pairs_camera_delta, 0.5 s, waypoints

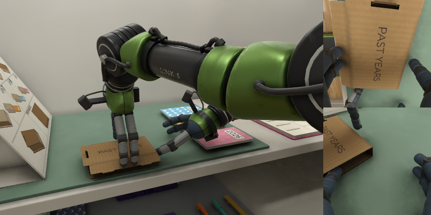R 3 81 658, -81 39 44, 29 -39 87, 118, tips 0 -69 145, 12 67 146, -12 67 146. L -90 86 590, -1 94 34, -35 -32 88, 108, tips 0 62 146, 12 -62 146, -12 -62 146. Base. Camera 300, -2 -96 -29

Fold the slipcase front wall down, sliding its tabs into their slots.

R: position x=+3 y=+12 z=+3 rotation rx=+2.2 ry=+0.9 rz=-2.0 grip=-1 thumb thumb_x=+0 thumb_y=+1 thumb_z=+0 index index_x=+0 index_y=+0 index_z=+0 middle middle_x=+0 middle_y=+0 middle_z=+0 | L: position x=-2 y=+13 z=+11 rotation rx=+1.4 ry=-0.1 rz=+0.3 grip=-2 thumb thumb_x=+0 thumb_y=+0 thumb_z=+0 index index_x=+0 index_y=+1 index_z=+1 middle middle_x=+0 middle_y=+1 middle_z=+0 | base forward=+0 left=+1 turn_left=+0.0
